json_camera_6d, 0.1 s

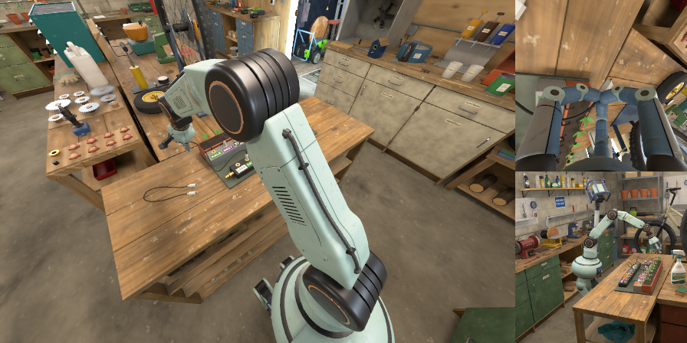R -308 -119 723, -30 29 91, -43 -89 14, 1, tips 0 -9 132, 5 3 130, -8 6 132. Base. Camera 1510, 0 -63 -78
{"arm": {"position": [-0.308, -0.119, 0.723], "rotation": [-0.851, 0.350, -0.391, -0.431, -0.891, 0.140], "gripper": 0.001, "thumb": [0.000, -0.009, 0.132], "index": [0.005, 0.003, 0.130], "middle": [-0.008, 0.006, 0.132]}, "base": [0.000, 0.000, 0.000]}

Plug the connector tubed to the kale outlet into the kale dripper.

{"arm": {"position": [-0.294, -0.129, 0.717], "rotation": [-0.753, 0.566, -0.336, -0.620, -0.782, 0.071], "gripper": 0.000, "thumb": [0.000, 0.002, 0.124], "index": [-0.006, -0.003, 0.121], "middle": [0.006, -0.003, 0.120]}, "base": [0.000, 0.000, 0.000]}
